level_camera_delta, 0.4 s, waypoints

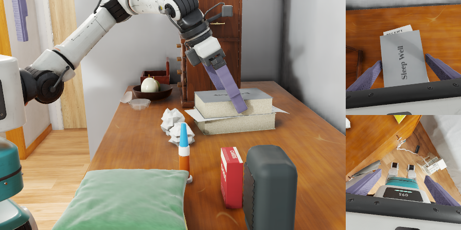R -327 50 663, 0 100 0, -70 0 -71, 128. L 137 235 904, 46 89 6, 14 0 -99, 128. Camera 301, -1 29 96, 100 3 0

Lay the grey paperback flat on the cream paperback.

R499500500 L460436498
